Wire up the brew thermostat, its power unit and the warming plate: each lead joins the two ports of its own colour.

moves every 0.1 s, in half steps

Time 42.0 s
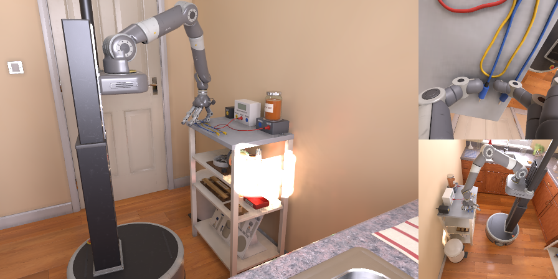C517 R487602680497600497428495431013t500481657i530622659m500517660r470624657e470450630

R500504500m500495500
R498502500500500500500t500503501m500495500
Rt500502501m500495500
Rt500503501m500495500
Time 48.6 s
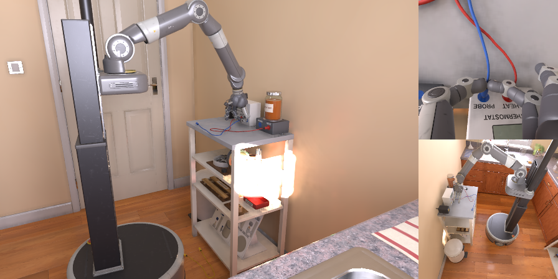C517 R544594660513597523443488582000t500486659i530595676m500508660r470594676e483451608

R517494509503500496500
R515496509503500496500
R518494511e499504506
R522494512503500496500e499504508
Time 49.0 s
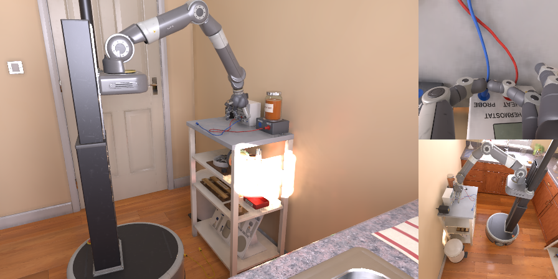C517 R545594661513596524443488582000t500486659i530595676m500508660r470594676e483452609

R524492514
R522492514
R522490512503498494500
hold
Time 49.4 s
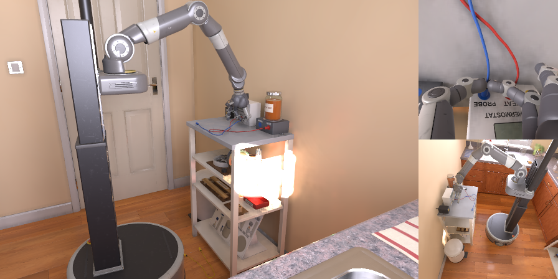C517 R546594661514596524444487582000t500486659i530595676m500508660r470594676e483453609

hold
R517490509500500498500
R509492506
R504494503498498500500
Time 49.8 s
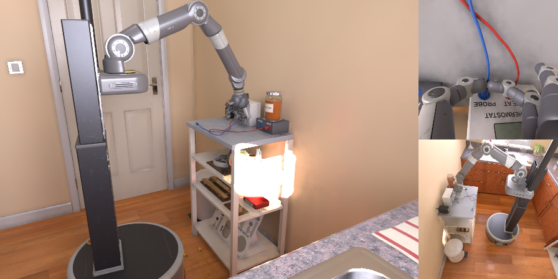C517 R546594661514596524444488582000t500486660i530595676m500508660r470594676e483452609

R500494500
R498496500
hold
hold
R500500500
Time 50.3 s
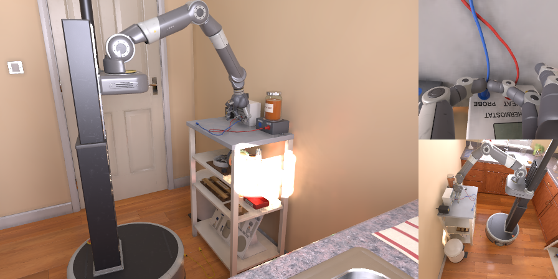C517 R546594661513596523443488581000t500486660i530595676m500508660r470594676e483452609

hold
hold
R498498500
Rt500510493i500501499m500487492r500502499
Rt500505495i500512494m500495495r500512494
